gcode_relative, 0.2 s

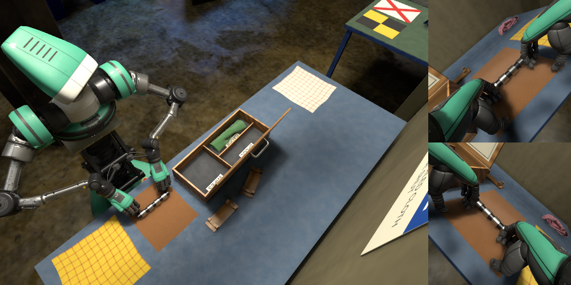R 449 -84 841, 1 10 -100, 96 27 3, 39, tips 15 20 125, 21 74 125, 4 74 126, -13 74 121, -28 76 110. L 450 68 841, -1 -11 -99, -96 28 -2, 40, tips 15 -19 124, 21 -74 126, 4 -74 125, -13 -74 121, -27 -76 110. Base. Camera 1047 -174 2069, -39 41 -82, 70 71 2

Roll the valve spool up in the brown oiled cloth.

T1 G91 G1 X0.2 Y0.0 Z-4.5 A0.0 B0.0 C0.0 S39.6
T2 G91 G1 X-0.3 Y0.0 Z-4.4
